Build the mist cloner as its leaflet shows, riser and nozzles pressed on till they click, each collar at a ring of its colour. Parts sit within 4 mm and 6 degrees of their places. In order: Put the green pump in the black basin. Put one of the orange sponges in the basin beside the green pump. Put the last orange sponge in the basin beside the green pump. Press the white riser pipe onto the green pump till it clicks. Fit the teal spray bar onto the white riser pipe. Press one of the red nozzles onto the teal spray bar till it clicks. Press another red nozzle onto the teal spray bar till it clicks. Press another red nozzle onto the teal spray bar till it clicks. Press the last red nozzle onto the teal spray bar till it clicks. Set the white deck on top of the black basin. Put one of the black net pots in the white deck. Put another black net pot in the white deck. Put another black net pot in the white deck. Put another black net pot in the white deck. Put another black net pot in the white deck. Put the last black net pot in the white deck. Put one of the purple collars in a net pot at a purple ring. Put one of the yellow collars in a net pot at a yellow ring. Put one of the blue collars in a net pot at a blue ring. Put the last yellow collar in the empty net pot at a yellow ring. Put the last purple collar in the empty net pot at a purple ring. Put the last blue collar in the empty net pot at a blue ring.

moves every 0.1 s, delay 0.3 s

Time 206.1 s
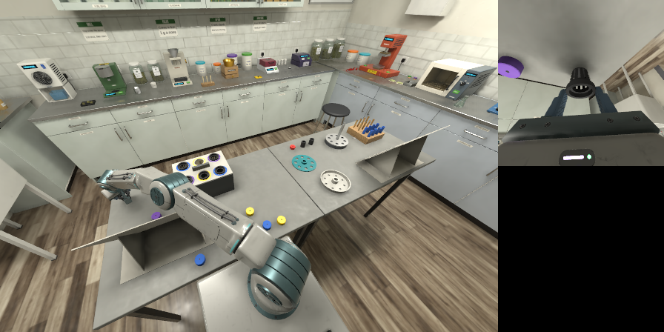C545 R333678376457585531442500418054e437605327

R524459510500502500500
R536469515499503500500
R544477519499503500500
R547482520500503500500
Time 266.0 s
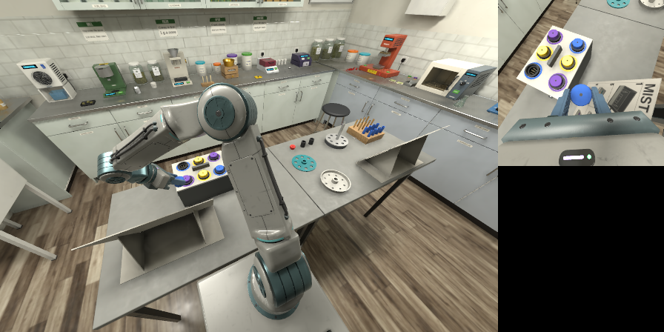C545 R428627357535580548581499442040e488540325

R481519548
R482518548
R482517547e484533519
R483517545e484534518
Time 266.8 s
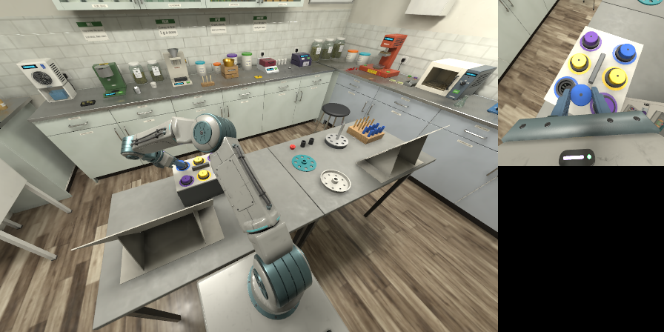C545 R413642397535580549582500442040e474565344

R496511509
R498506503
hold
hold
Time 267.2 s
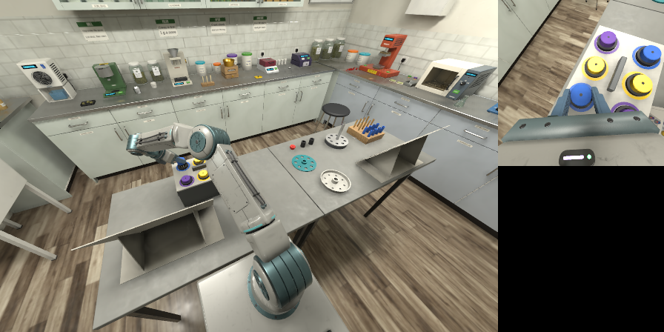C545 R410648407534580549582500443040e468575347

R500500499
hold
hold
R500500499
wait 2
R500500500
hold
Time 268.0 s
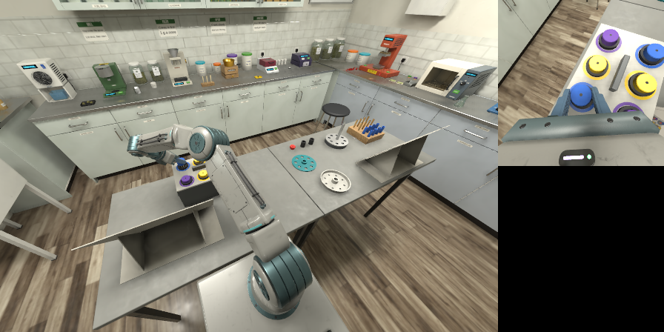C545 R409649407534580549582500443040e468576347

R500502500
R501504500
R501505500
R501505500
R501505500
R501506500
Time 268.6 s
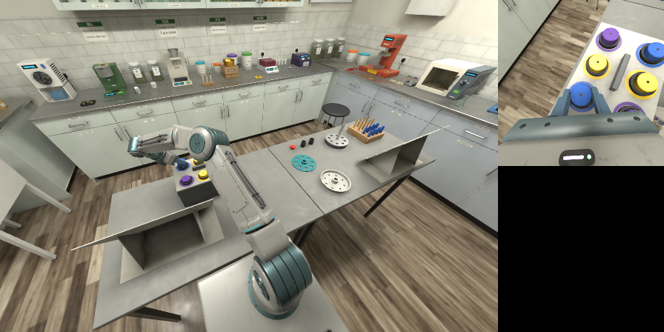C545 R409650407534580549582500443040e468576347

R500506501
R500506501
R500505500
R500505499
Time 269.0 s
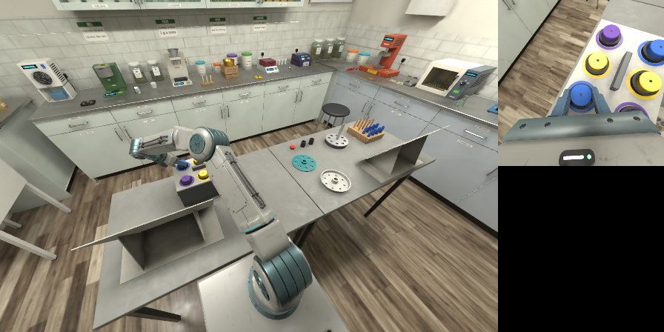C545 R410653407534580549582500443040e468577348

hold
R500501500
hold
hold
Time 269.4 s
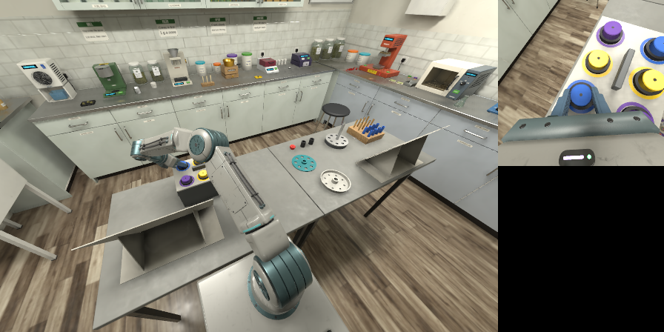C545 R410655407534580549582500443040e467578348

hold
hold
hold
R501500501
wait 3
R500500500500500500514
R500500500500500500511
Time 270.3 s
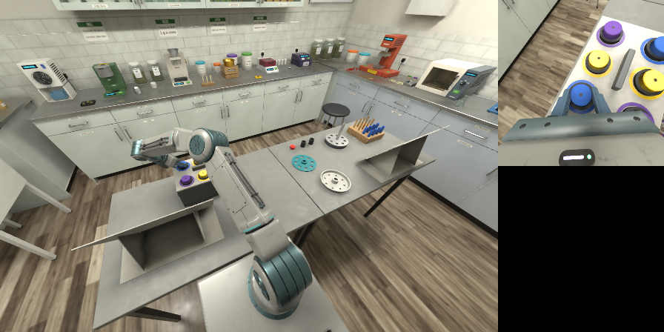C545 R410655407534580549582500443040e467578348

hold
hold
R500498500
R500491500
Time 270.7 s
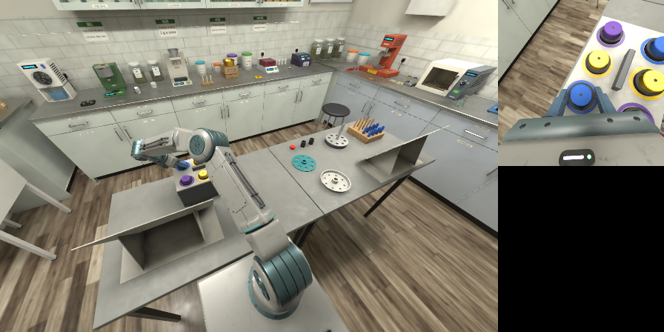C545 R410655407534580549582500443051e467578348

R501481498500500500540
R504470492500500500540e510482496
R508461484500500500540
R512457478500500500523
R514455473
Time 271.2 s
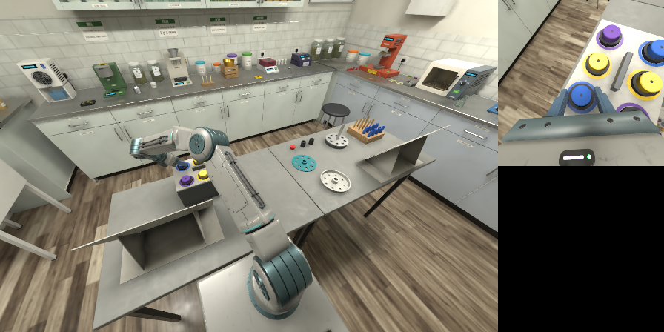C545 R410649407534580549582500443072e469574347

R515455471
R515457471e520468483
R514461472e519472484
R513466475
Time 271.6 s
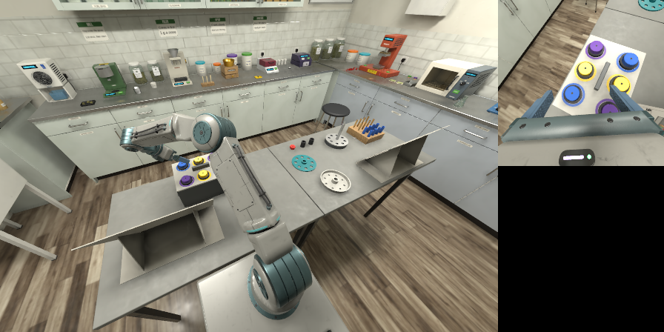C545 R414633398533580550582501443110e475562343

R511472478
R509481481
R507492487
R505500493
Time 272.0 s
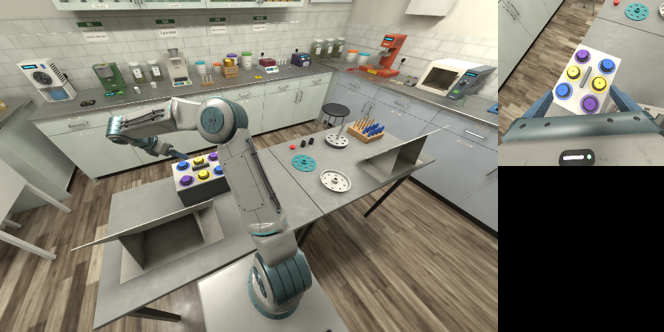C545 R420617387534580550582501443110e483549335

R502502497
hold
hold
hold
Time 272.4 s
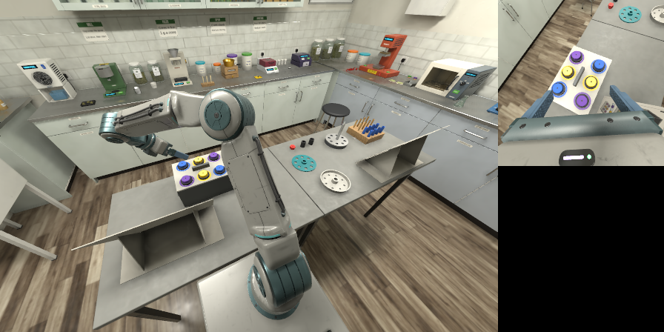C545 R423612381534580549582500443110e487544331

hold
hold
hold
hold
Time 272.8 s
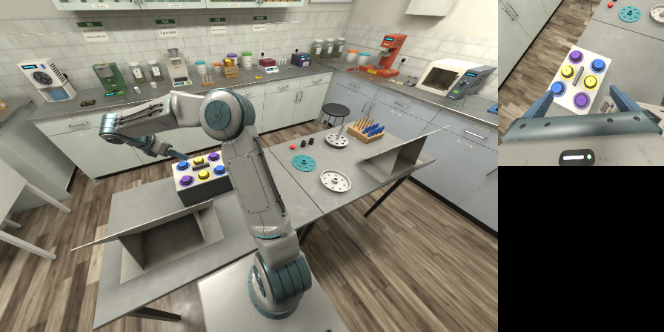C545 R423612380534580549582500443110e486544331

hold
hold
hold
hold
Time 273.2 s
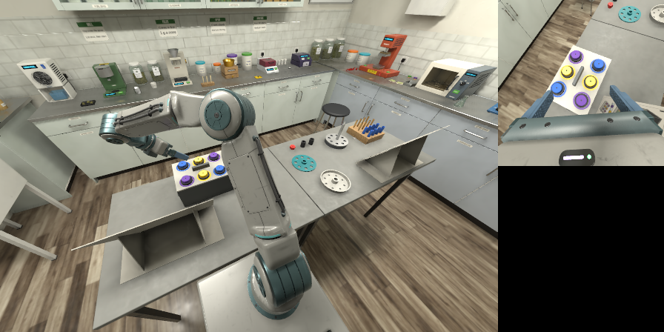C545 R423612380534580549582500443110e486544331

hold
hold
hold
hold
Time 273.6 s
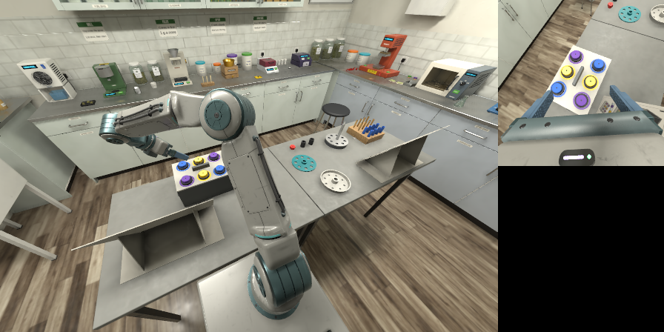C545 R423612380534580549582500443110e486544331

done
